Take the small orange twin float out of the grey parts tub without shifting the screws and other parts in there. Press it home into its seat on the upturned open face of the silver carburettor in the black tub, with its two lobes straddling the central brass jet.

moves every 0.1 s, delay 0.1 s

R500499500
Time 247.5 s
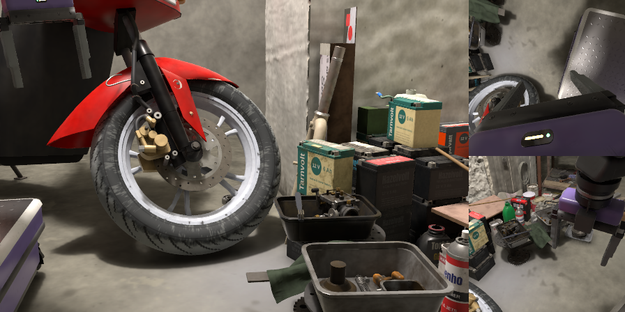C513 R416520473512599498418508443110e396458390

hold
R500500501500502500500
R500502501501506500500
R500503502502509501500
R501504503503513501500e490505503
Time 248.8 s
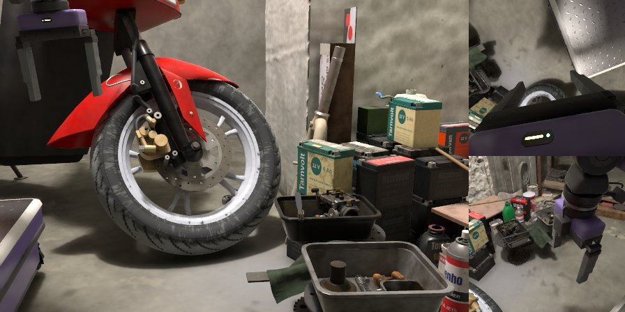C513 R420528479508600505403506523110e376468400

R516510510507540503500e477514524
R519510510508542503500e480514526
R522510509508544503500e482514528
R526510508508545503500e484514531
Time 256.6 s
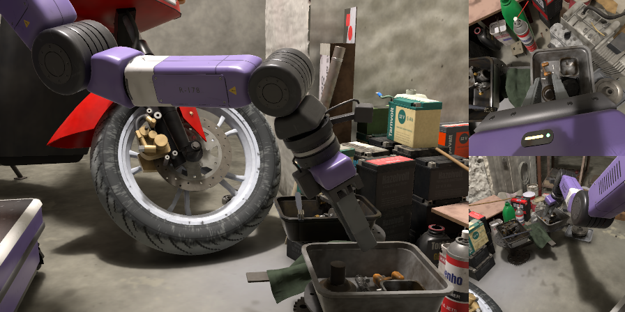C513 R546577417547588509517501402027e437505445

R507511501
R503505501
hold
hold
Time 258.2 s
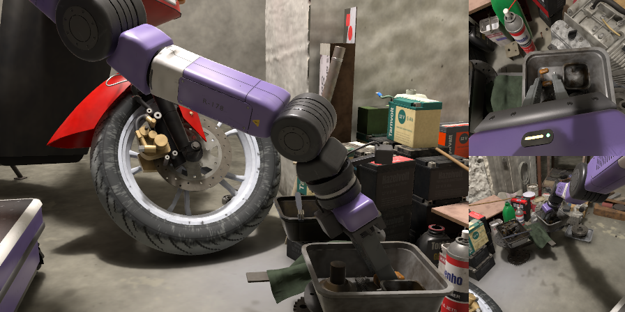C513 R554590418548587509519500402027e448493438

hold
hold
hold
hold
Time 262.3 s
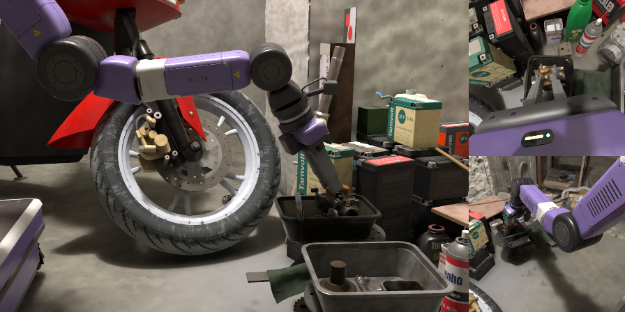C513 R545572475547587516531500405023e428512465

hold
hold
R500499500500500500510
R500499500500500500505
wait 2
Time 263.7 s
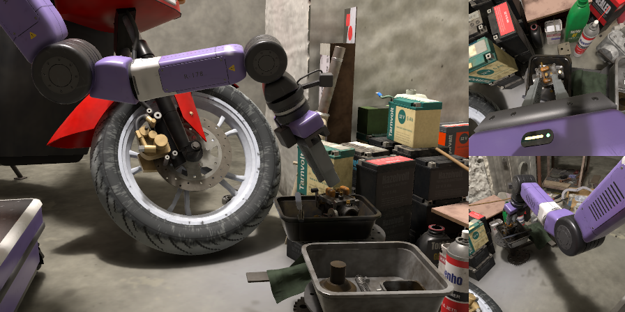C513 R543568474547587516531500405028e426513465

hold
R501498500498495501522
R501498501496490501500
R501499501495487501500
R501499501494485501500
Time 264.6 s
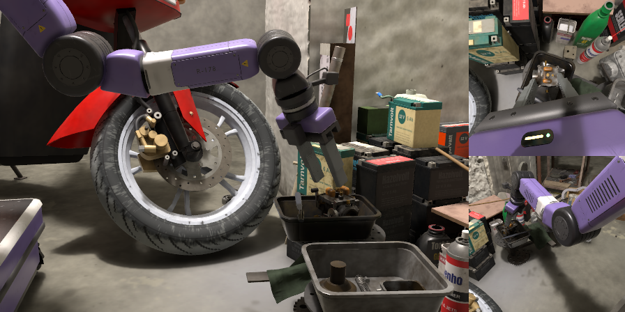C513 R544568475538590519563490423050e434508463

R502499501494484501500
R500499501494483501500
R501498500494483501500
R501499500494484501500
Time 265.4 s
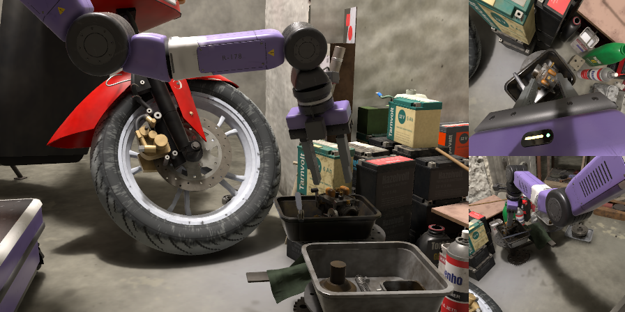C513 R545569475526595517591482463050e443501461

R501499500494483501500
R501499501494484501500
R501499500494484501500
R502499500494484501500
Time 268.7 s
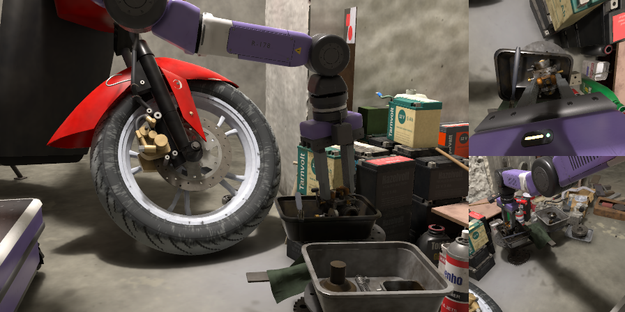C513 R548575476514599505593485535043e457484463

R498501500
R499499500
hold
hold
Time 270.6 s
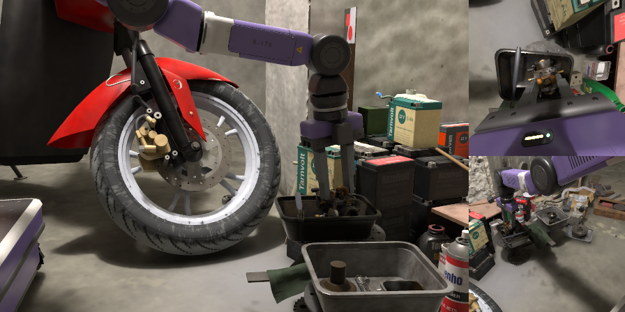C513 R548575475513599504593487535043e458484463

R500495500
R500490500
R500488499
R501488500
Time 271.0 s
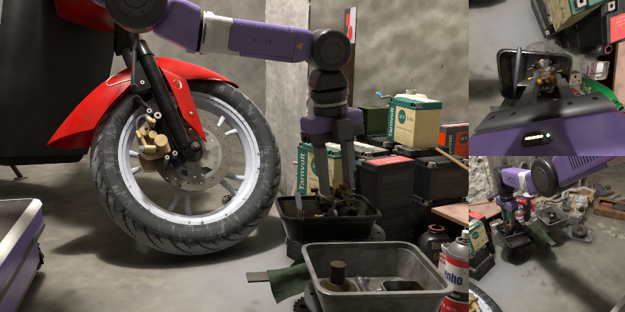C513 R548573475512599504593487535043e457485463

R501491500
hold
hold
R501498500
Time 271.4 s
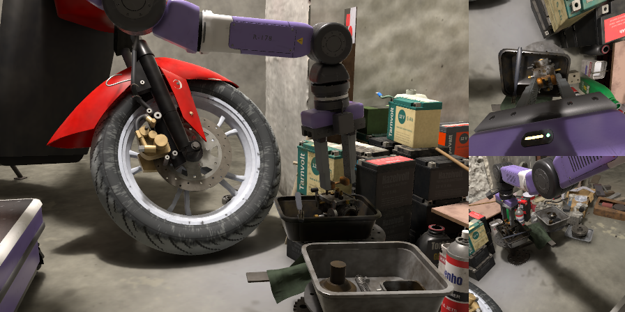C513 R548571475512599504593487535044e456485463

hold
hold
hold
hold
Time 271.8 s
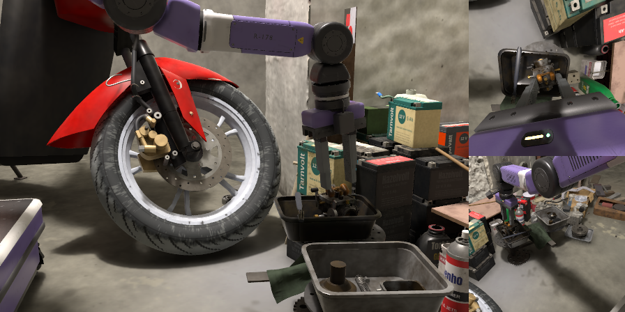C513 R548570475513599504593487535044e457485463

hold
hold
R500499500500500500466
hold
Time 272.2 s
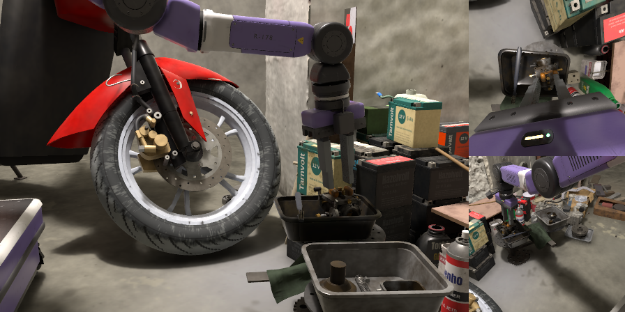C513 R548571475512599504593487535027e457485463

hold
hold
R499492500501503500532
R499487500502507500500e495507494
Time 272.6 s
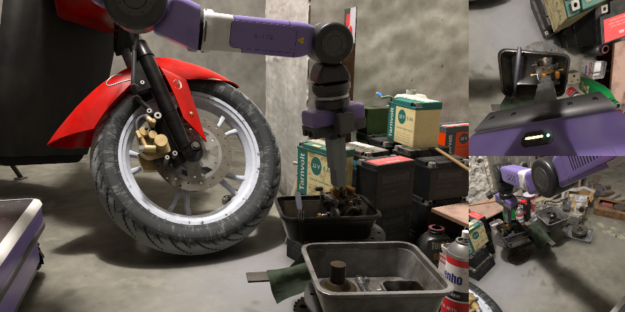C513 R548569476512599505593487533000e456485462

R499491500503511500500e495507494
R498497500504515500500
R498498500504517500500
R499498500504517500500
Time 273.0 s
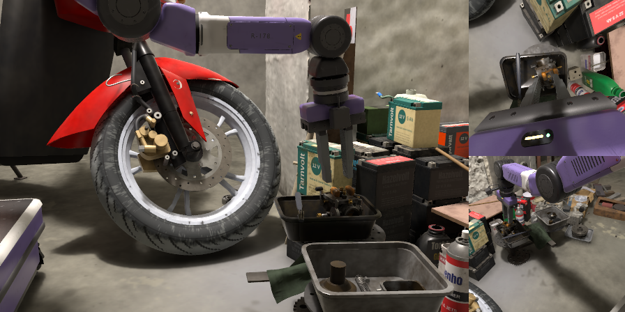C513 R547567476514599507598486515032e455488461

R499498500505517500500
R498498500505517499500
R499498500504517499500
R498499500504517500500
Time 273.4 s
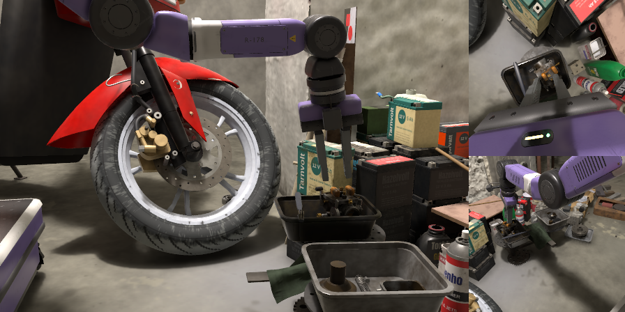C513 R547567476517598510598485484032e451493461

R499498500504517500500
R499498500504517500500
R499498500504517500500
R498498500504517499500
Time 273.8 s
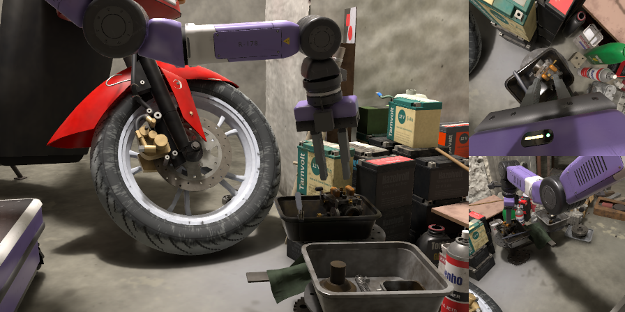C513 R547567476520597512590487458032e448496462

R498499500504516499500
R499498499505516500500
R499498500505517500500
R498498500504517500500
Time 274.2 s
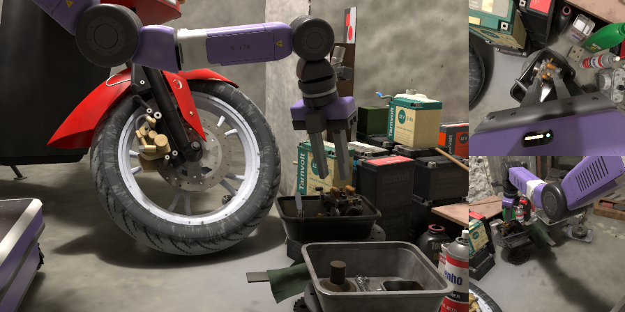C513 R546567475523596513576490435032e445499463

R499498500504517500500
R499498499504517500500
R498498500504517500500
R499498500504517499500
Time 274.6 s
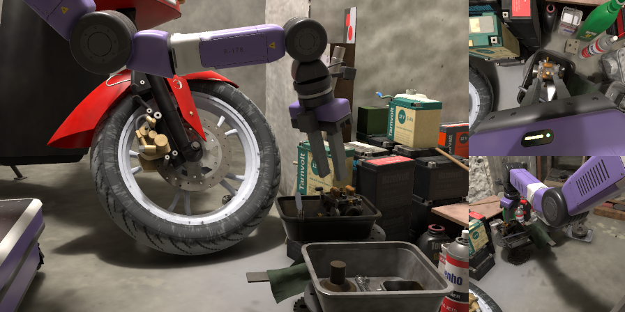C513 R545566475527596512556495417032e442502464

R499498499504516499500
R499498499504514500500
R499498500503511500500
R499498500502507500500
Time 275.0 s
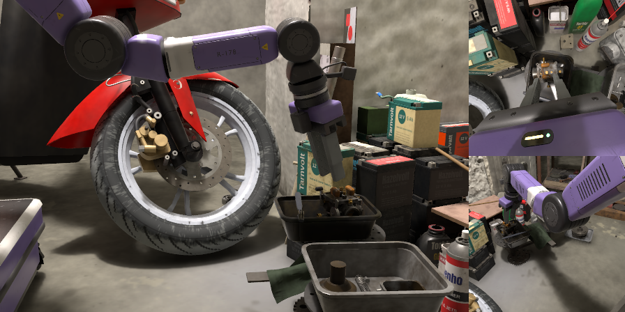C513 R545566475530595512537500407032e439504466

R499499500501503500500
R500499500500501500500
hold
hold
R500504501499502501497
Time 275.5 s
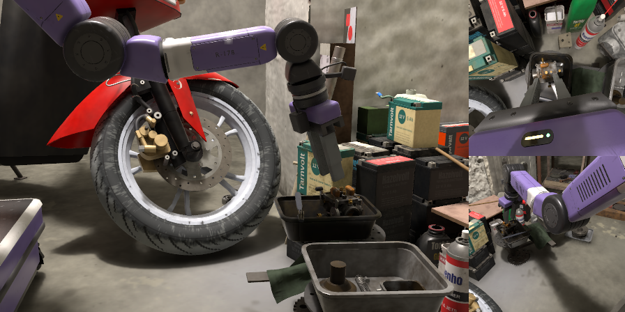C513 R545566475530595511534500406032e439504466

R500509501499503503500
R500510501499503503500
R501509501499503502500
R501509502499502501500
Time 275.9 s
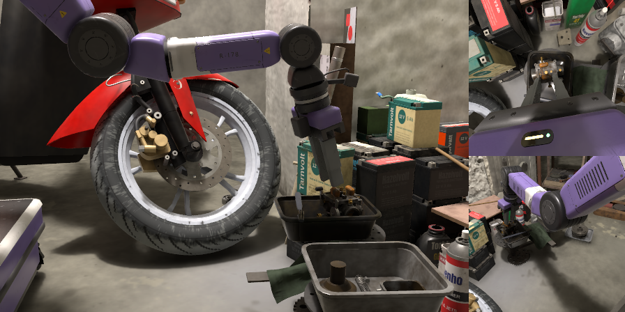C513 R545570476527596509530500405029e442501467

R502508501
R502507501
R502505500
R501503500
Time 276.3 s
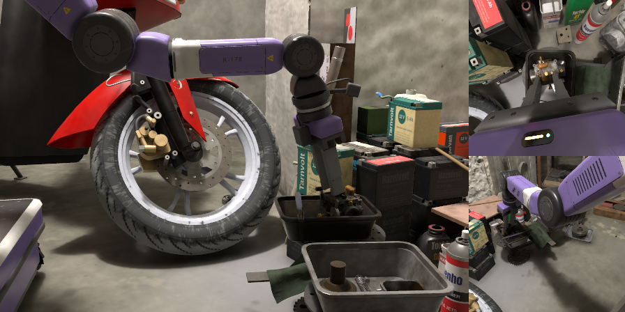C513 R546574476527596508529500404029e443500467

hold
hold
R499501500500500501471
R499499500
hold
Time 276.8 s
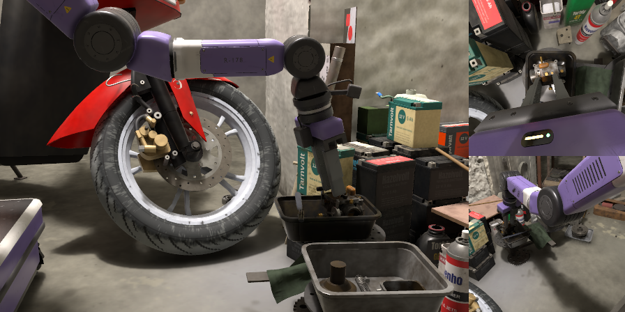C513 R546574476526596508529500404023e444500467

hold
hold
R499497500
R499494500
R500491500
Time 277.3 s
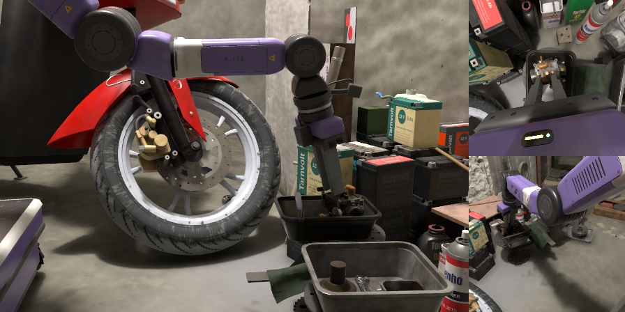C513 R546573476526596508529500404023e444500467

R500491500499501499500
R499490499498501499500
R497488499497501500500
R497488499497502500500
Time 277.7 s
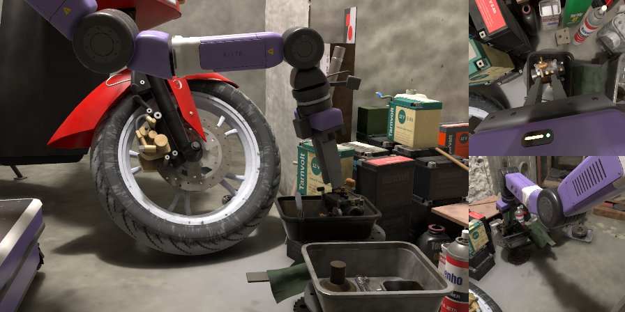C513 R546569476527596505527497404023e442501468

R498490499497502500500
R499494500498501500500
R500497500
hold
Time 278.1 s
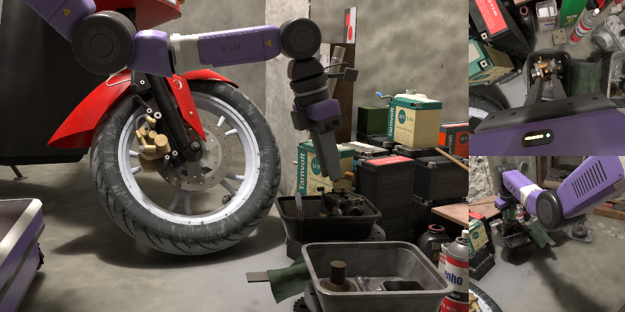C513 R545567476527596502526494404023e442501469

hold
R500502499
R501506498501499500500
R501506499
R500505499501500500500
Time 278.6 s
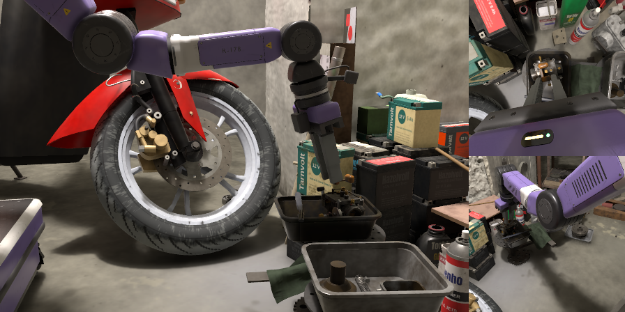C513 R545569475527596503527495404023e442501468

R500505499
R500505500
R500504500
R500504499
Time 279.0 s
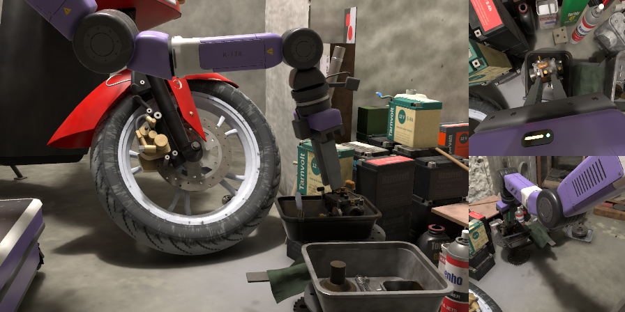C513 R546572475527596503526496404023e442501468

R500504499
R500503500
hold
hold
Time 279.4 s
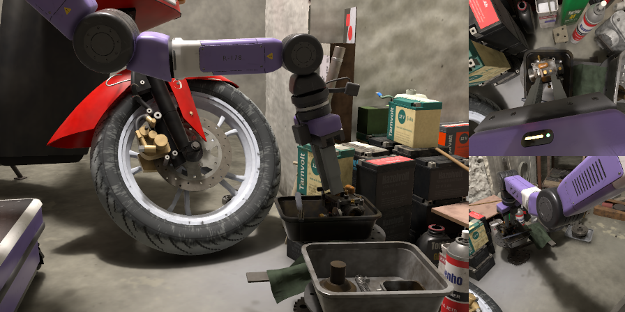C513 R546573475527596503526496404023e443500468

R499500500
R499501500
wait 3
R499502500
hold
hold
R499500500500500500510
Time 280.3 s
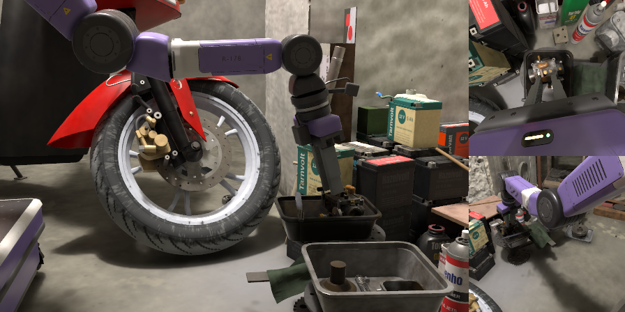C513 R546574475527596503526496404023e442501468

R499498500500500500505
R499495500
R499491500
R498490499
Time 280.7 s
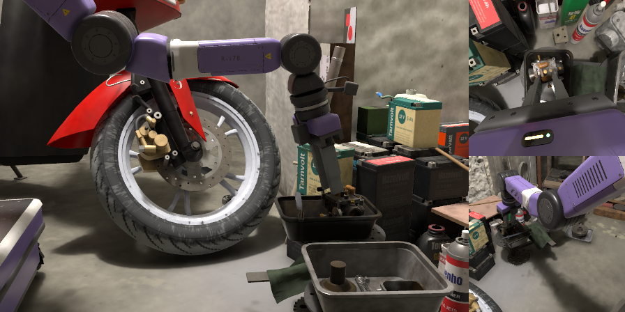C513 R545572475528596503526496404028e442501468

R498491499
R499494500
hold
hold
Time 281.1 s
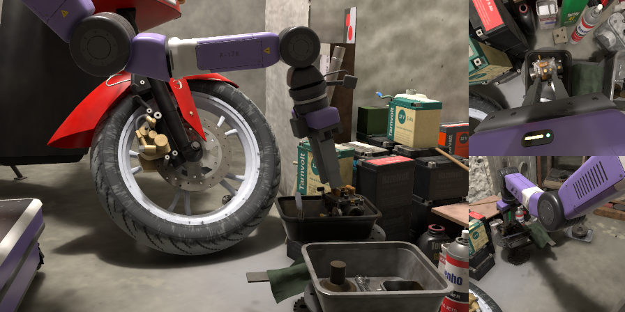C513 R545570475527596503526496404028e441502468

R500498500499495500522
R501498500497489500500
R502498501497485501500
R502498501497483501500
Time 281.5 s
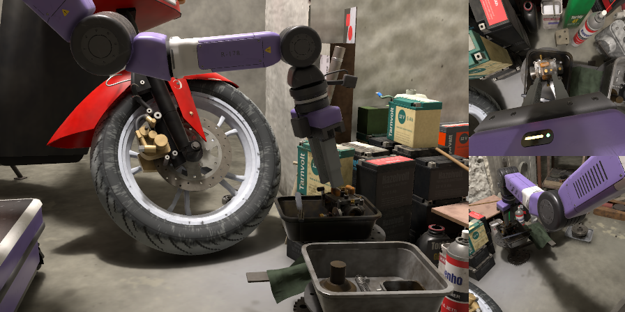C513 R545570475527596504537493407028e441502468

R502498501496482500500
R502499500496482500500
R502498500496482500500e505496493
R502497501496482500500
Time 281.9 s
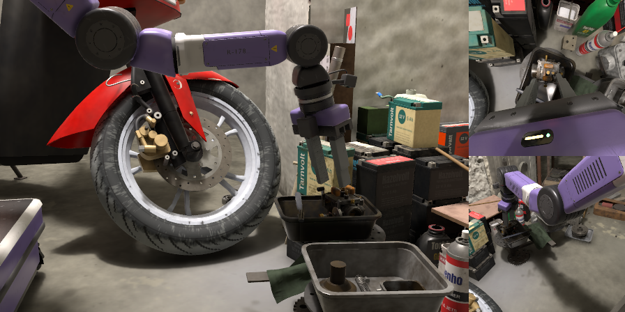C513 R546570476524597505564488424050e445499465

R502498501497482500500
R502498501497482500500
R502499500496483500500
R502498500496483500500
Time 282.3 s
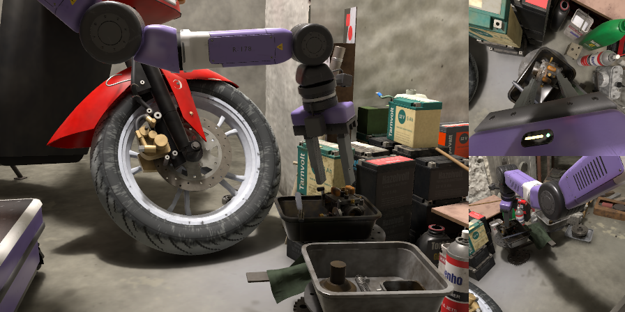C513 R547570476523597506582484445050e447497464

R502498500496482500500
R502499501496482500500
R502499501497482500500
R502498500497482500500
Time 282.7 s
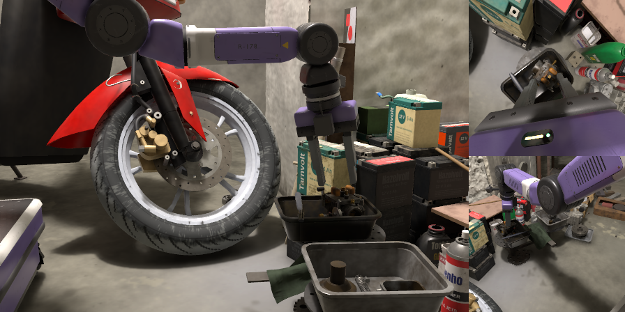C513 R548570476521598506594482471050e450494463

R501499500496483500500
R502499501496483500500
R502499501496482501500
R502498500496482500500
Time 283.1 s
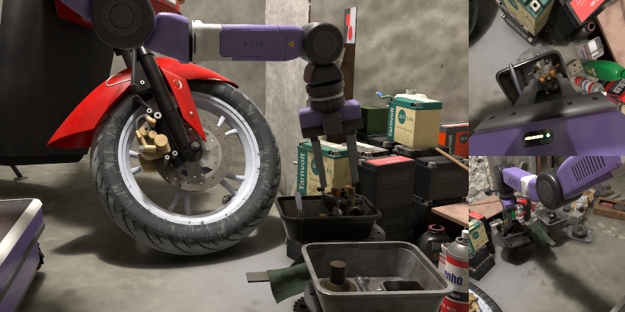C513 R549570476518598506598482499050e453490463

R502499500496483500500
R502499500497484500500
R501500500498487500500
R501502500498491500500
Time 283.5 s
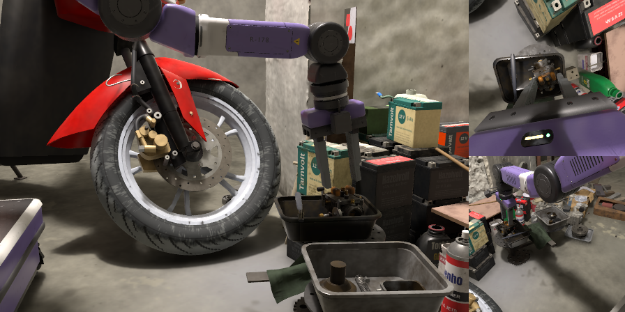C513 R550570476517598505596482523050e455487462

R502504501
R502507501500499500500
R502508500
R501506500
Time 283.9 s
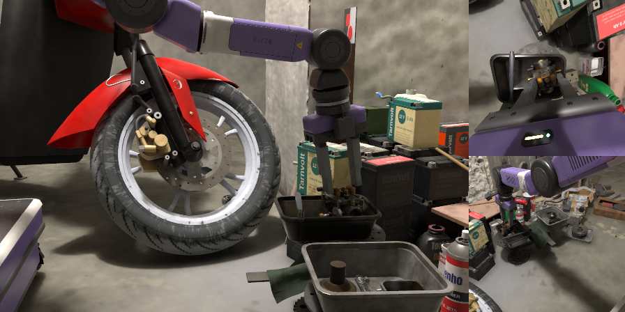C513 R551573477517598505595483527050e457484463

R500503501
hold
R500499500
hold
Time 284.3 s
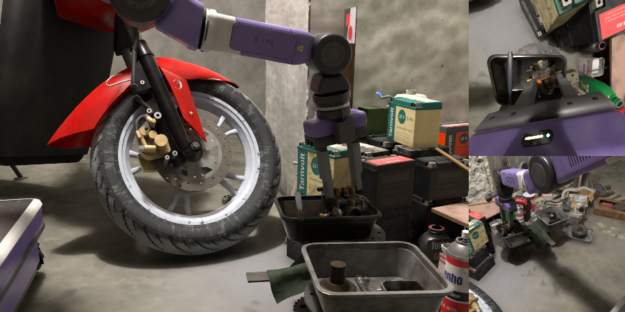C513 R551575477517598505595483527050e459482463

hold
R500498500500500500460
R500499500500500500460
R500499500500500500460
R499498500500500500490
R499499500500500500490
